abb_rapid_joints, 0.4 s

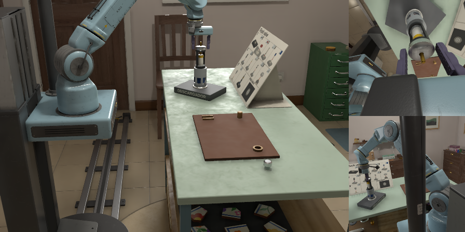R joints -28 40 13 81 -30 72 -65, 529 346 220, -1 -1 -100, 100 -3 -1, 54. Torso joints 539. Base. Camera 328 -1369 612, 6 92 -39, 100 -7 -1
MoveAbsJ [-28.5,39.6,13.3,81.1,-29.5,71.6,-64.6], vmax, fine, tool0;
g_MoveTo 54.4;
Set_torso [538.5];
Set_base [0.0,0.0,0.0];

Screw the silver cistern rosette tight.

MoveAbsJ [-19.5,40.1,24.6,82.9,-37.9,71.7,-109.7], vmax, fine, tool0;
